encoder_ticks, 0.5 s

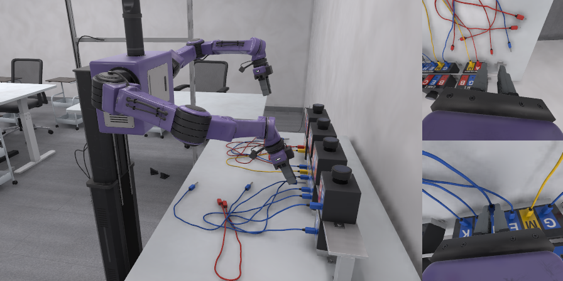R joints 79 23 80 82 -105 -74 92, 623 -63 907, 47 0 -88, 0 100 0, 13. L joints 143 78 44 109 -56 -90 41, 505 381 1113, 29 -7 -96, 24 97 0, 26. Torso joints 824. Base. Camera 561 -1085 1446, -20 91 -37, 98 21 -1
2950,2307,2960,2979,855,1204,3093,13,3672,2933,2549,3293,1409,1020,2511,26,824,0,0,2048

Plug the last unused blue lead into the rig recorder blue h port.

2948,2292,2961,2945,859,1217,3071,0,3673,2933,2549,3293,1409,1019,2511,26,824,0,0,2048
